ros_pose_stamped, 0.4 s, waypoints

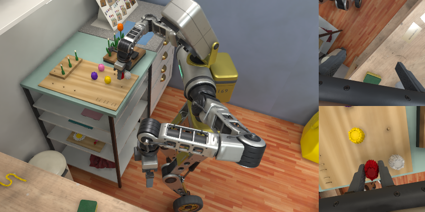R 381 -237 74, 15 -8 -99, -47 -88 0, 28. L 291 431 234, 0 0 -100, 0 100 0, 110. Base. Camera 342 888 1056, -11 -67 -74, -99 11 5
right_pose: {position: {x: 0.3813, y: -0.2367, z: 0.0742}, orientation: {x: 0.967, y: -0.239, z: 0.084, w: 0.021}}
right_gripper: {position: 0.0278}
left_pose: {position: {x: 0.2908, y: 0.4309, z: 0.2343}, orientation: {x: -0.001, y: 1.000, z: 0.001, w: 0.001}}
left_gripper: {position: 0.1100}
base: {forward: 0.0000, left: 0.0000, turn_left: 0.000}

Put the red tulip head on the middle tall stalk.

right_pose: {position: {x: 0.3857, y: -0.3663, z: 0.1448}, orientation: {x: 0.962, y: -0.260, z: 0.083, w: 0.023}}
right_gripper: {position: 0.0269}
left_pose: {position: {x: 0.2908, y: 0.4308, z: 0.2345}, orientation: {x: -0.001, y: 1.000, z: 0.001, w: 0.001}}
base: {forward: 0.0002, left: 0.0000, turn_left: 0.000}
